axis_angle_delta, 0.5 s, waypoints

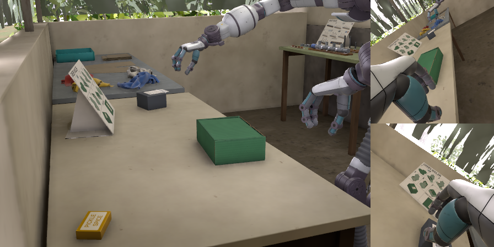R 657 -662 975, 41 10 -91, 88 20 42, 34, tips 22 31 153, 30 85 155, 6 86 155. L 556 312 937, 6 -16 -98, -34 92 -17, 43, tips 22 -26 153, 30 -90 155, 6 -90 154. Base. Camera 1290 1265 1285, -30 -91 -28, -95 32 -3

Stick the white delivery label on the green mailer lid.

right position: 2.1 -11.1 -1.5; rotation: -0.12 -0.05 0.99 1.1; gripper: 3.4; thumb: 0.0 0.0 0.0; index: 0.0 0.0 0.0; middle: 0.0 0.0 0.0
left position: 0.1 -0.1 0.0; gripper: 4.4; thumb: 0.0 0.0 0.0; index: 0.0 0.0 0.0
